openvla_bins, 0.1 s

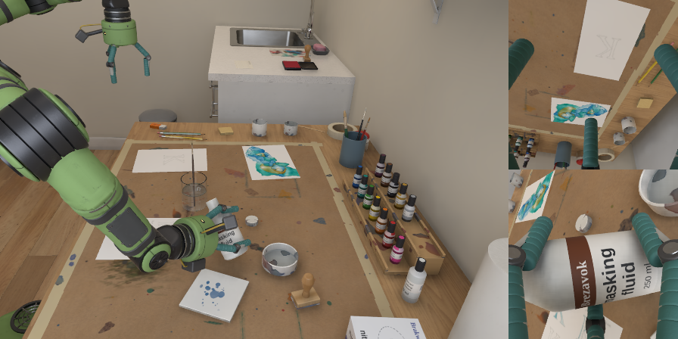R -45 130 851, 60 -2 80, 66 58 -48, 74. L -349 -251 1061, -4 86 50, -75 -36 56, 102. Camera 622, 4 -86 -50

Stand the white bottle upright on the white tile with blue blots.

127 131 123 138 128 138 181 128 128 128 128 128 128 255
